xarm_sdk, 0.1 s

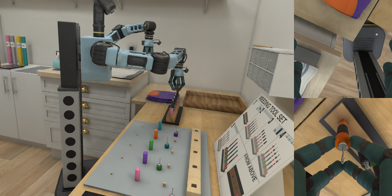R 534 -31 146, 0 0 -100, 41 -91 0, 13, tips 18 -15 130, 19 15 131, -19 7 128, -19 -6 128. L 393 225 299, 0 0 -100, 0 -100 0, 112, tips 19 66 131, 19 -66 131, -19 -66 131, -19 66 131. Base. Camera 66 -1250 466, 22 93 -29, 98 -21 6
right.set_servo_cartesian([534.4, -31.1, 145.6, 179.9, 0.3, 24.3])
right.set_gripper_position(103)
right.move_thumb(18.4, -14.9, 130.3)
right.move_index(18.6, 14.8, 130.7)
right.move_middle(-18.6, 6.7, 127.9)
right.move_ring(-18.6, -6.3, 127.9)
left.set_servo_cartesian([393.3, 225.2, 298.8, 179.9, 0.1, 0.0])
left.set_gripper_position(850)
left.move_thumb(18.6, 66.1, 131.0)
left.move_index(18.6, -66.1, 131.0)
left.move_middle(-18.6, -66.1, 131.0)
left.move_ring(-18.6, 66.1, 131.0)
base.move(0.0, 0.0, 0.0)

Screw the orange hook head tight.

right.set_servo_cartesian([532.5, -20.6, 145.9, 179.9, -0.1, -9.2])
right.set_gripper_position(0)
right.move_thumb(18.5, -7.9, 127.3)
right.move_index(18.6, 1.9, 125.8)
right.move_middle(-18.6, 3.0, 126.4)
right.move_ring(-18.6, -2.2, 125.7)
left.set_servo_cartesian([393.2, 225.2, 298.7, 179.9, 0.1, 0.0])
base.move(0.0, 0.1, 0.0)
